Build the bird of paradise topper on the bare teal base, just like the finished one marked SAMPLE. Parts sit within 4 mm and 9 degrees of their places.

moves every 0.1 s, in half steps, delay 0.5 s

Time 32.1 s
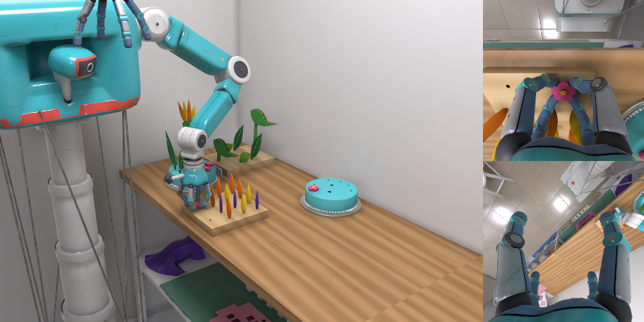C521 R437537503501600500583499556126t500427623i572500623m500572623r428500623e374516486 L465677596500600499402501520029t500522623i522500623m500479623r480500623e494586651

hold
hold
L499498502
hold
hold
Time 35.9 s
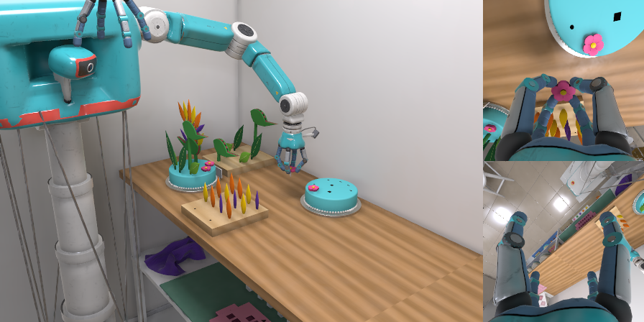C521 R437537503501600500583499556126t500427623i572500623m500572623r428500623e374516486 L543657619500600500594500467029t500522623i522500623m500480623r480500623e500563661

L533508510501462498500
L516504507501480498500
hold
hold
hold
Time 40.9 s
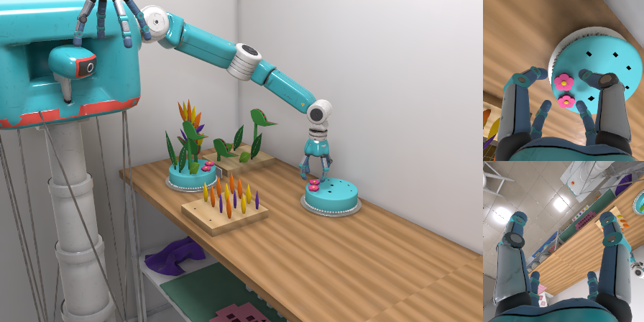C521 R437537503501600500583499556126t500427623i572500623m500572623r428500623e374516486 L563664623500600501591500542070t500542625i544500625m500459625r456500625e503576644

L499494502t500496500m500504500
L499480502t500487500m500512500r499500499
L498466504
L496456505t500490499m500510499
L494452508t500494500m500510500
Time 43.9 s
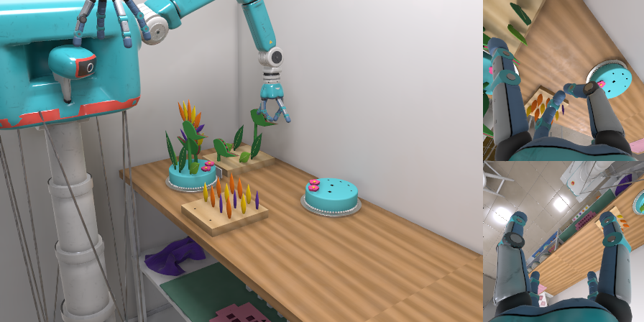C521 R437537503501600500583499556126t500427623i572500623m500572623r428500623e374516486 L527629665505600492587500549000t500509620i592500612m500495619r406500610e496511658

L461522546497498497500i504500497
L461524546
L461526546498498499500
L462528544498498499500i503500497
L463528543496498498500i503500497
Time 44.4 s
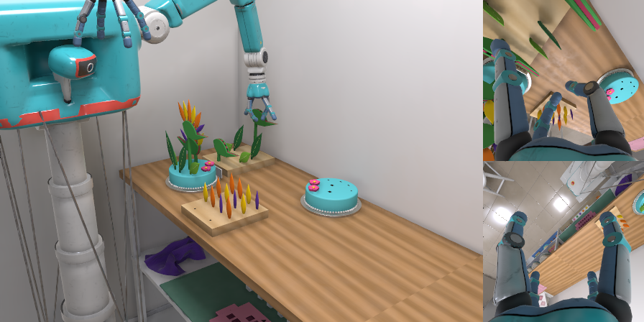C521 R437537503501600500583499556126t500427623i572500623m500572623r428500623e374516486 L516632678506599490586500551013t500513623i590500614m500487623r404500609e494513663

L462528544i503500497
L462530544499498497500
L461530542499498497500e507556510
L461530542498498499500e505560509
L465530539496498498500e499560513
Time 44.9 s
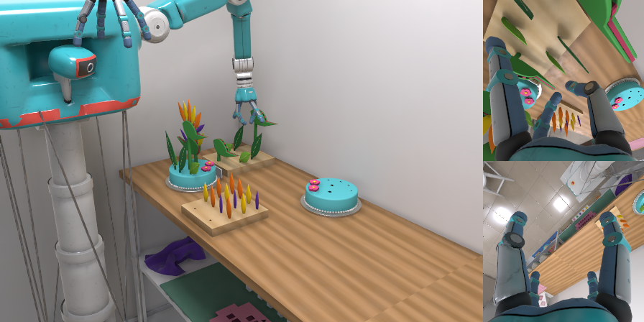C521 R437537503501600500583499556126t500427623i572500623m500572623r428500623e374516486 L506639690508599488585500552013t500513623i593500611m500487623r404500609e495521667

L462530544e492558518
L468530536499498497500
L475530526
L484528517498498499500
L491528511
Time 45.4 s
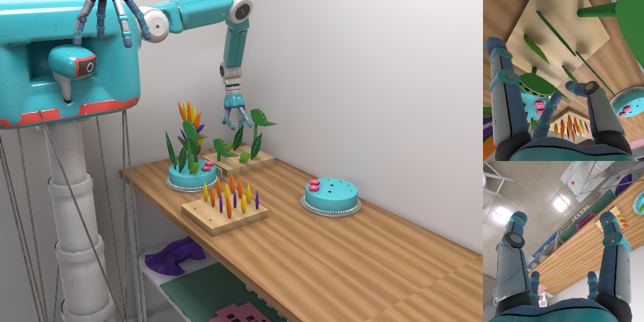C521 R437537503501600500583499556126t500427623i572500623m500572623r428500623e374516486 L496648701509598485584500554013t500513623i593500611m500487623r404500609e496535670

L495520506
L497508501
hold
hold
L500498500
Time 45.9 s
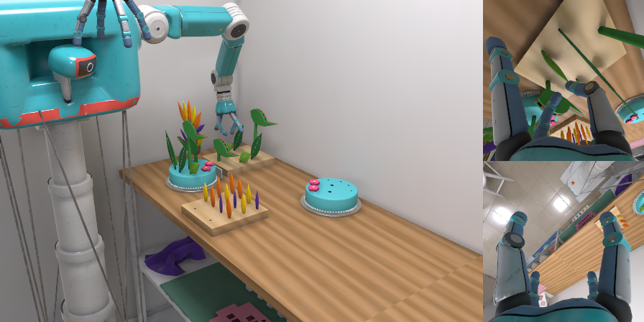C521 R437537504501600500583499556126t500427623i572500623m500572623r428500623e374516486 L489656710511598484583500555013t500513623i593500611m500487623r404500609e494549674

hold
hold
L499500502
L499516502
L497532501
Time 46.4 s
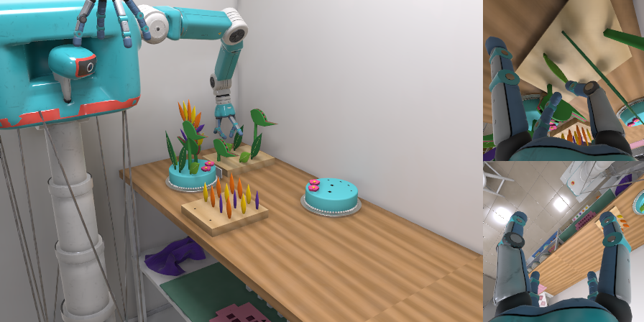C521 R437537503501600500583499556126t500427623i572500623m500572623r428500623e374516486 L488659710511598484583500556013t500513623i593500611m500487623r404500609e493552674

L497540501
L499536502
L499522502
L500506500498500499500
L500498500
hold
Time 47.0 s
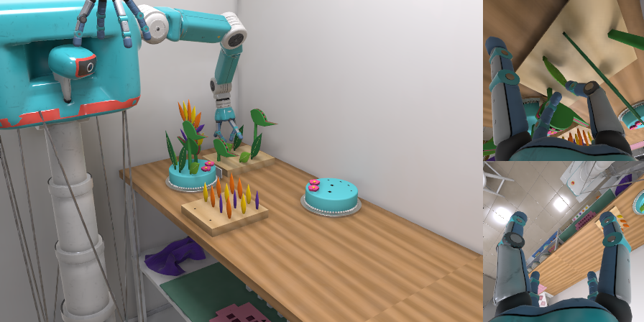C521 R437537503501600500583499556126t500427623i572500623m500572623r428500623e374516486 L488664710511598484583500556013t500513623i593500611m500487623r404500609e492555675

Lt500495500m500505500
L500508500
L500516500t500495500m500506500
L497514501t500495500m500506500
Lt500495500m500506500
Lt500496498m500506497
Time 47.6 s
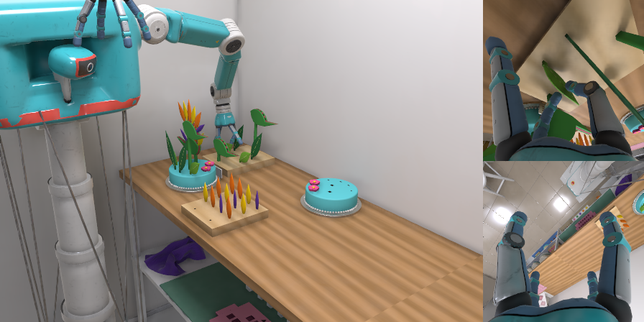C521 R437537503501600500583499556126t500427623i572500623m500572623r428500623e374516486 L488668711511598483583501556013t500513623i593500611m500487623r404500609e490560675

L500498500t500490492i501500499m500517488r503500503
Lt500483487i498500502m500526479r505500504
L500496500t500481486i496500504m500527478r505500504
L500482500i495500504r505500504
L502468501i495500504r505500504
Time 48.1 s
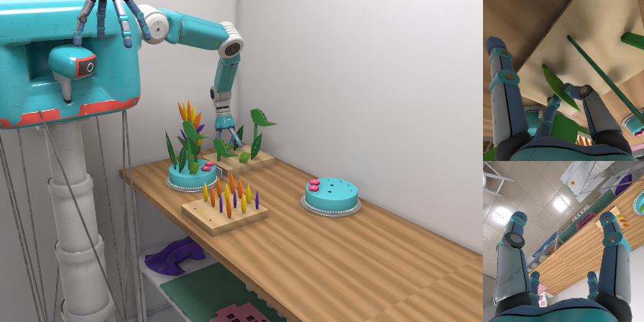C521 R437537503501600500583499556126t500427623i572500623m500572623r428500623e374516486 L488671711511598483583501555001t500507624i593500611m500492625r404500609e489563675

L502460501i495500503r505500504
L500458500i497500502r506500504
L500472500
L498488499i496500502
Li497500502r503500502
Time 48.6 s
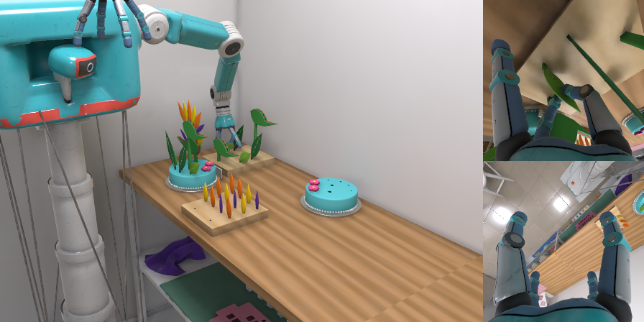C521 R437537503501600500583499556126t500427623i572500623m500572623r428500623e374516486 L488670711511598483583501556000t500506622i589500614m500495623r409500613e490561675

Li497500502r504500502
Li497500502
Li499500501r502500501
Lr503500501
Li501500499
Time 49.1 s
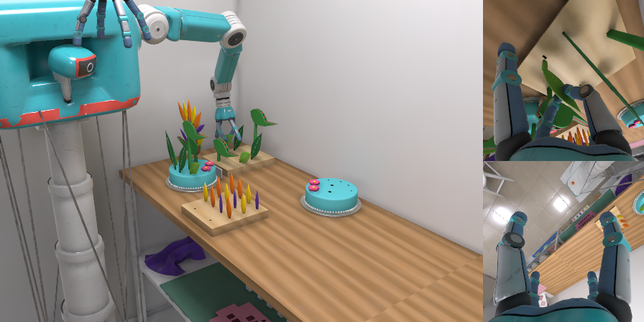C521 R437537503501600500583499556126t500427623i572500623m500572623r428500623e374516486 L488662710511598483583500556000t500506622i584500618m500495623r416500618e492554675

L500494500i503500498
L502472501r503500501
L503446497
L515426482
L526420461
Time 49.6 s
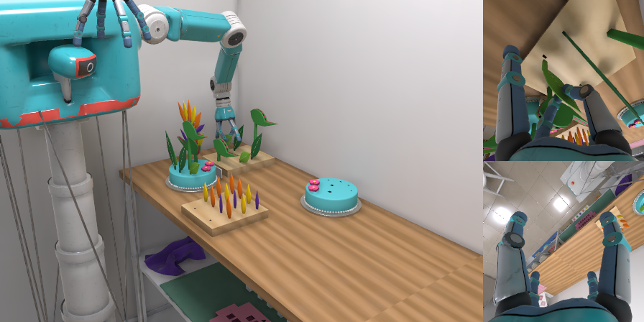C521 R437537503501600500583499556126t500427623i572500623m500572623r428500623e374516486 L488662710511598483583501556000t500506622i582500620m500495623r420500620e492554675

L542438442
L549462430500500500500
L544482437
L533494451
L518498475
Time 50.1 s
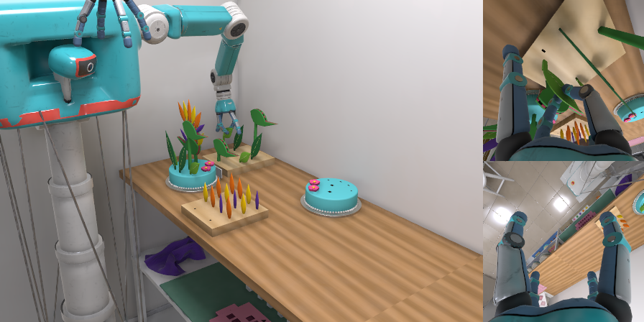C521 R437537504501600500583499556126t500427623i572500623m500572623r428500623e374516486 L489652709511598483583500556000t500506622i582500619m500495623r425500622e494544674

L505498494
hold
hold
hold
hold
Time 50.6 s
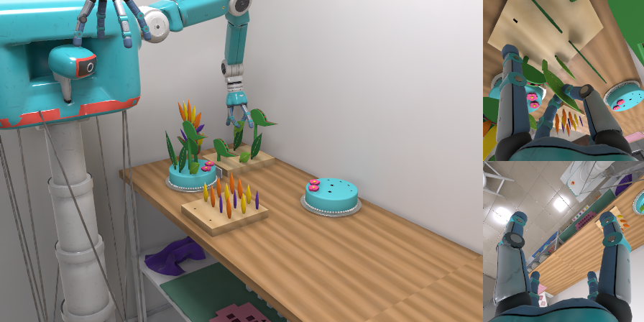C521 R437537503501600500583499556126t500427623i572500623m500572623r428500623e374516486 L500643693511598483583500556000t500506622i583500619m500495623r425500622e496528668

B506500500
B517500500
B528500500
B538500500
B548500500
B555500499
B561500499
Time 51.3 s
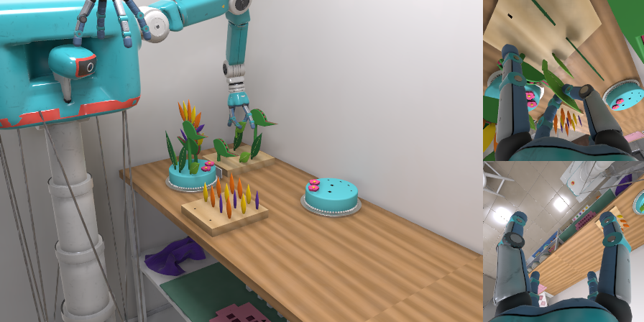C521 R437537503501600500583499556126t500427623i572500623m500572623r428500623e374516485 L501643691511598483583500556000t500506622i583500619m500495623r425500622e496527667

B564500499
B565500499
B564500499
B561500499
B554500499
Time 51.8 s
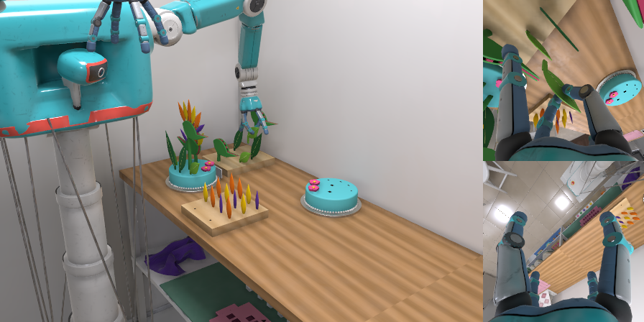C521 R450537484501600500583499556126t500427623i572500623m500572623r428500623e387516467 L514643673511598483583500556000t500506622i583500619m500495623r425500622e509527649

B546500498
B537500498
B525500499
B513499500
hold
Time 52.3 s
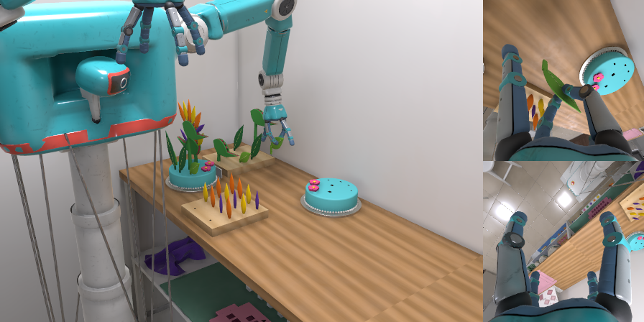C521 R469537456501600500583499556126t500427623i572500623m500572623r428500623e406516438 L533643644511598483583500556000t500506622i583500619m500495623r425500622e528527621

hold
hold
hold
hold
hold
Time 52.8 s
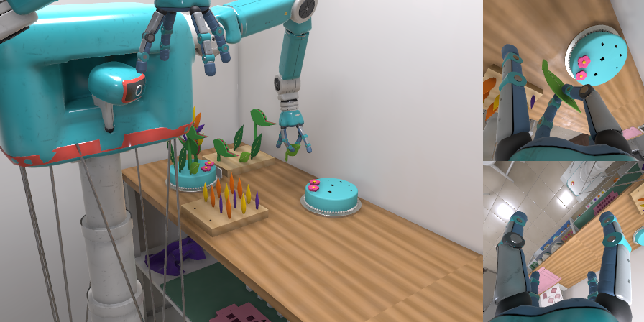C521 R479538441500600501583499556126t500427623i572500623m500572623r428500623e415516424 L544643629511598483583500555000t500506622i583500619m500495623r425500622e538527606

hold
L522490490 B500500500
L548480476498500499500
L572470462
L585466458497500501500
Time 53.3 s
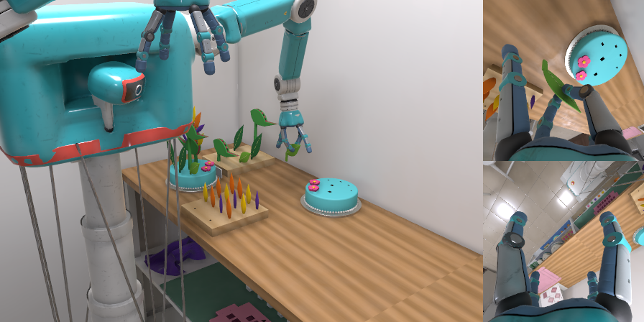C521 R479537441501600500583499556126t500427623i572500623m500572623r428500623e416516424 L543643629511598483583500555000t500506622i583500619m500495623r425500622e538527606

L590464457
L590464457498500499500
L592462456496500498500
L591464456
L588464457
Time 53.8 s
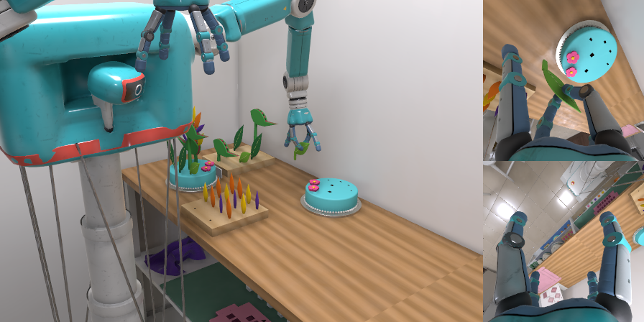C521 R478537441501600500583499556126t500427623i572500623m500572623r428500623e416516424 L553640625512598482583500555000t500506622i583500619m500495623r425500622e538523605

L584466459497498501500
L570472468
L550480477498498499500
L525486487
hold
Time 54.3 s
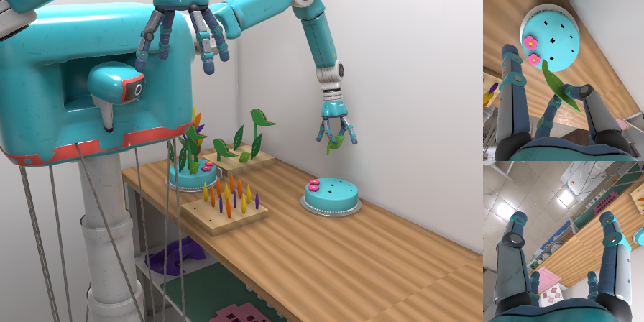C521 R478537442501600500583499556126t500427623i572500623m500572623r428500623e416516424 L578631613512597480584501555000t500506622i583500619m500495623r425500622e538519603

hold
L499498502
hold
hold
hold
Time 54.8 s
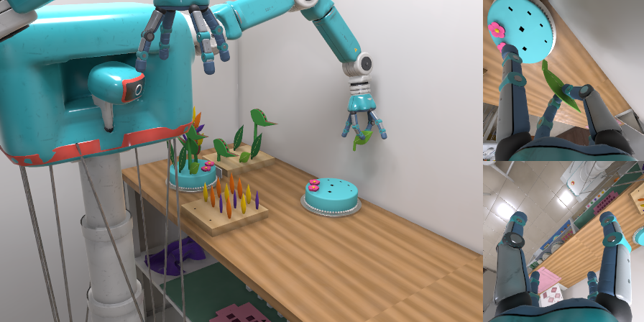C521 R478537442501600500583499556126t500427623i572500623m500572623r428500623e416516424 L594624605513597479583501556000t500506622i583500619m500495623r425500622e539521602

L499514497
L497532497
L497550497
L498560499
L499568502
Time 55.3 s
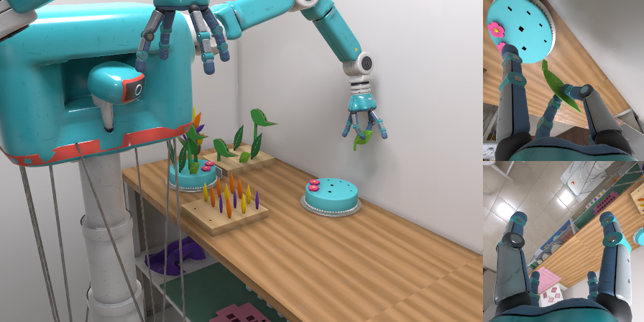C521 R478537442501600500583499556126t500427623i572500623m500572623r428500623e416516424 L594624605513597479583501556000t500506622i583500619m500495623r425500622e539521602

L498572504
L497574501
L497570501
L499558502
L499544502
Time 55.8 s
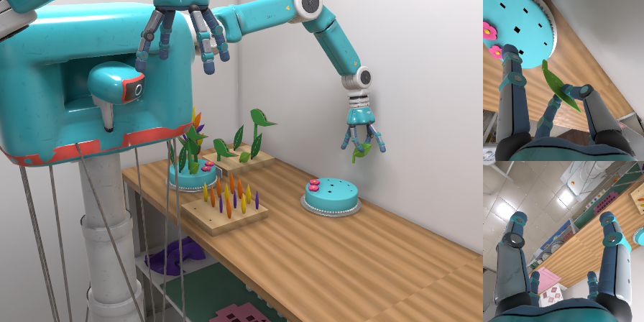C521 R478537442501600500583499556126t500427623i572500623m500572623r428500623e416516424 L594636604513597479583501555000t500506622i583500619m500495623r425500622e542529602

L497524501
hold
hold
L500496500
hold
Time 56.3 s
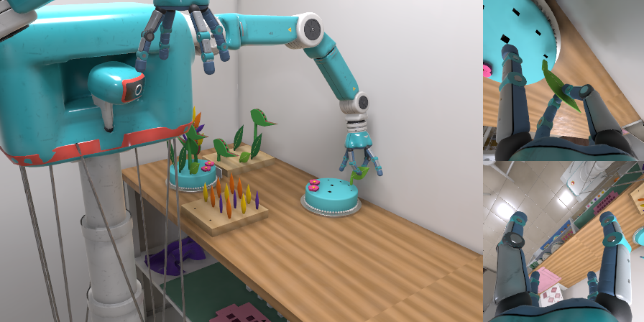C521 R478537442501600500583499556126t500427623i572500623m500572623r428500623e416516424 L594655605512597479583501555000t500506622i583500619m500495623r425500622e543547602

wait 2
L500500500
L503502499500502500500
L501508498
L499512497
L498516499
L499518502
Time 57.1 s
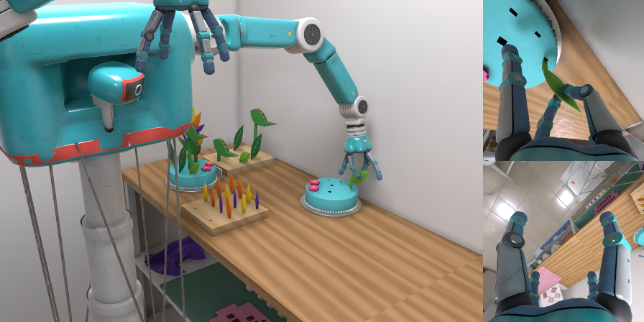C521 R478537442501600500583499556126t500427623i572500623m500572623r428500623e416516424 L594657605513597479583501555000t500506622i583500619m500495623r425500622e543550601

L499518502
L499512502
L499506502
hold
hold
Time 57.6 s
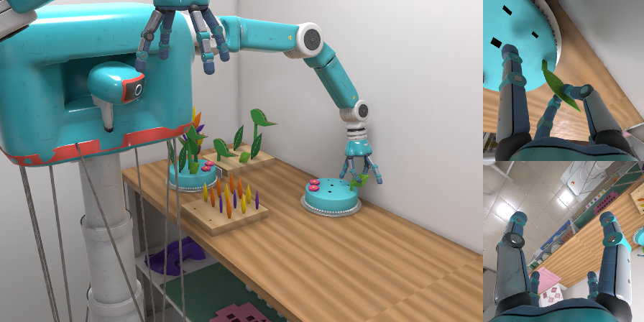C521 R478537442501600500583499556126t500427623i572500623m500572623r428500623e416516424 L595660604512597479584501555000t500506622i583500619m500495623r425500622e543554601

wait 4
Lt500490494i501500499m500514491
L500500500t500501500i501500500m500501500
Lt500502500m500499500
Lt500503500i501500499m500498500
L497496501t500503499m500497499
L497492501t500504500i504500497m500494500r494500497
L499474502i509500494r489500494
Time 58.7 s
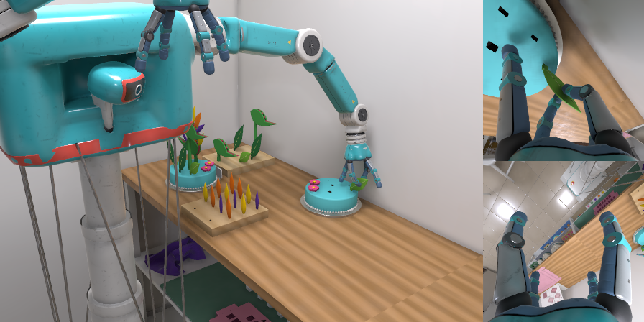C521 R478537442501600500583499556126t500427623i572500623m500572623r428500623e416516424 L595663604512597479584501555000t500506622i583500619m500495623r425500622e543557600

L500454500i510500493r485500491
L500442500i509500493r487500491
L500438500r489500493
L500438500i504500497r493500495
L500438500
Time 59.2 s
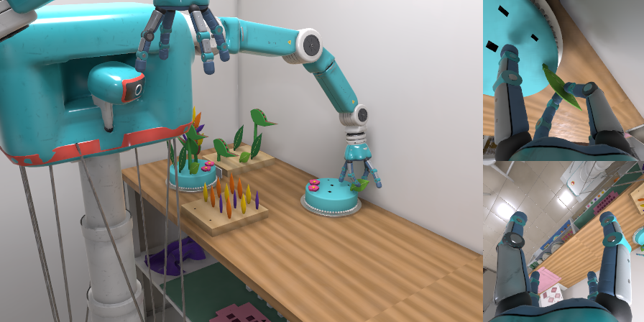C521 R478537442501600500583499556126t500427623i572500623m500572623r428500623e416516424 L595663604512597479584501555007t500511622i583500618m500491623r424500621e543557600

L500438500r498500499
L500438500
L500438500i501500499
L497440501
L490448507r499500499
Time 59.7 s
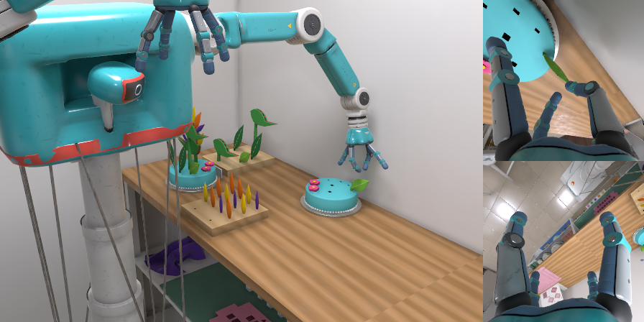C521 R478537442501600500583499556126t500427623i572500623m500572623r428500623e416516424 L595649604513597479584501555013t500513623i593500611m500487623r406500610e543542602

L478460519501500503500r498500498
L457484542505500504500
L434506562506500505500
L422516574508500506500
L419516577509500504500
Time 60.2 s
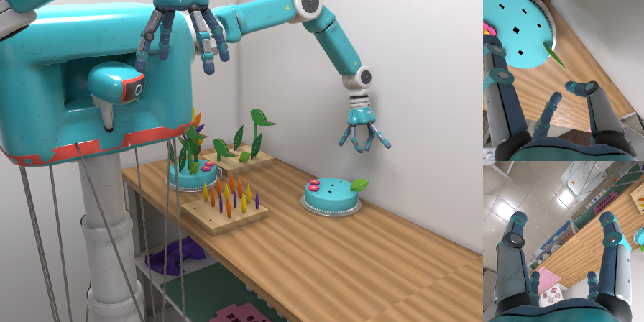C521 R478537442501600500583499556126t500427623i572500623m500572623r428500623e416516424 L594633604513597479584501555013t500513623i596500609m500487623r405500610e541528602

L420516575509502504500
L418516575508502506500
L418516575508500506500
L420516575508500506500
L418518575508500506500
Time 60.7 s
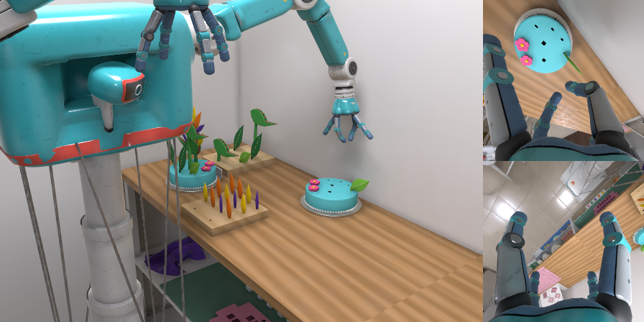C521 R478537442501600500583499556126t500427623i572500623m500572623r428500623e416516424 L581630616509598483583502555013t500513623i596500609m500487623r405500610e539521603

L418518575511500505500
L418516575511500505500
L419516577508500506500
L419516577508502506500e495548520
L418518575509502504500
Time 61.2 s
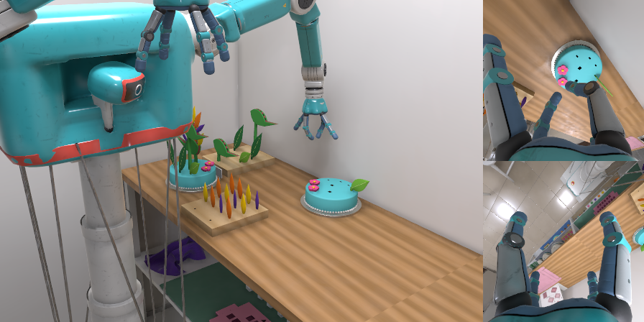C521 R478537442501600500583499556126t500427623i572500623m500572623r428500623e416516424 L559635636504600491583502555013t500513623i596500609m500487623r405500610e538523605

L419518571509500504500
L417516576510498507500
L418516575510500507500
L419518573509500504500
L426534565507500503500
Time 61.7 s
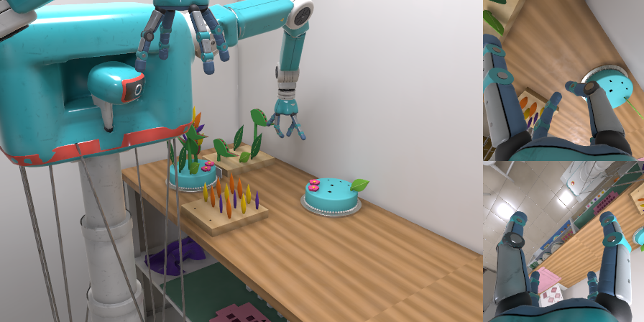C521 R478537442501600500583499556126t500427623i572500623m500572623r428500623e416516424 L536640657498600500583502555013t500513623i596500609m500487623r405500610e537533610

L437550557507500503500
L460558535505500502500
L483552514
L497530503
L500510500
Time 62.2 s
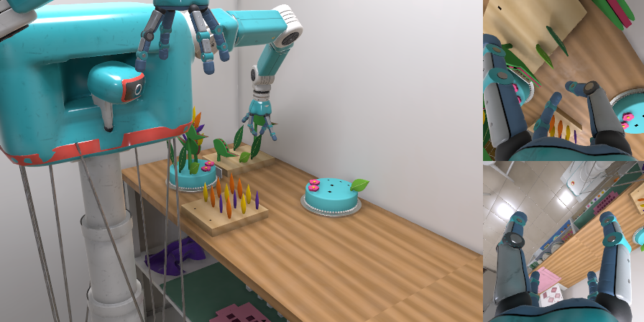C521 R478537442501600500583499556126t500427623i572500623m500572623r428500623e416516424 L515645677493599508583501555013t500513623i596500609m500487623r405500610e530547618

hold
hold
hold
hold
hold
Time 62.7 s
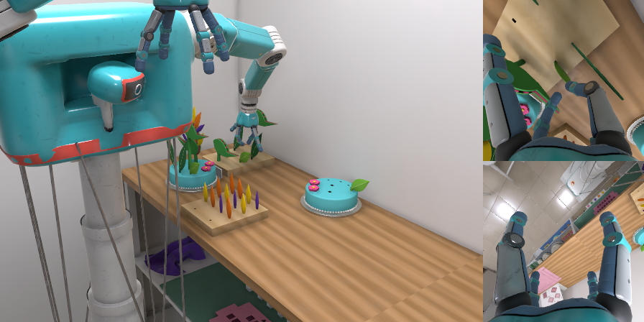C521 R478537442501600500583499556126t500427623i572500623m500572623r428500623e416516424 L505658686491599511583501555013t500513623i596500608m500487623r405500610e521561624

L498524499
L498546499500498500500
L498536499
L499510502
hold
L498498499
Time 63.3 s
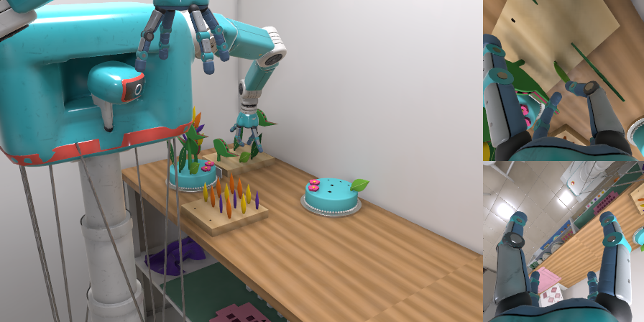C521 R478537442501600500583499556126t500427623i572500623m500572623r428500623e416516424 L506658686492599512583501555013t500513623i596500608m500487623r405500610e521561624

L498502499t500496500m500505500e502510496
L497522501
L500540500t500495500m500506500
L500530500t500495500m500506499
Lt500495500m500506499
